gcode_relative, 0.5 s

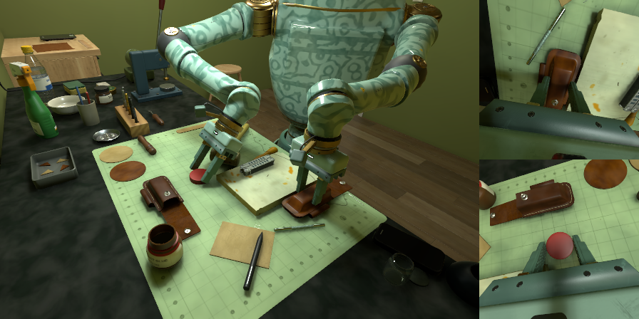R 570 -317 22, 44 -44 -78, -71 -71 0, 52. L 614 -51 37, 1 0 -100, -71 -71 -1, 38. Camera 1078 -140 421, -82 -13 -56, -17 98 3

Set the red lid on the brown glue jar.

T1 G91 G1 X0.0 Y0.0 Z0.0 A0.0 B0.0 C0.0 S41.5
T2 G91 G1 X0.0 Y0.1 Z0.0 A-0.2 B0.1 C0.4 S51.6
